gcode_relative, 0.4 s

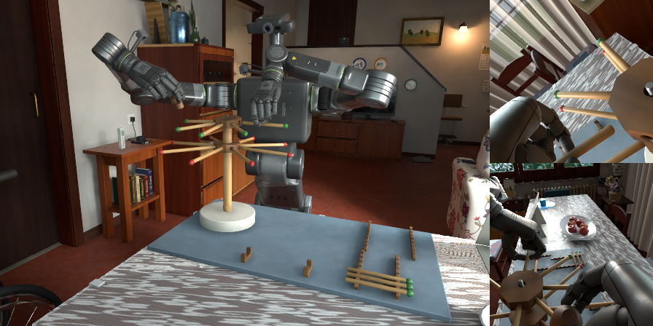R 489 -202 409, -51 40 -76, 53 84 8, 30, tips 15 25 125, 24 70 125, 6 69 126, -10 43 56, -22 42 51. L 437 43 327, 1 4 -100, -99 11 -1, 0, tips 18 -36 106, 19 -56 107, 7 -45 63, -10 -43 56, -21 -40 52. Base. Camera 1423 279 476, -93 -27 -24, -28 96 1

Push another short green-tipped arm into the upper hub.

T1 G91 G1 X0.1 Y0.3 Z0.0 A0.0 B0.0 C0.0 S15.0
T2 G91 G1 X-0.4 Y-12.6 Z1.4 A1.4 B0.2 C0.0 S0.2
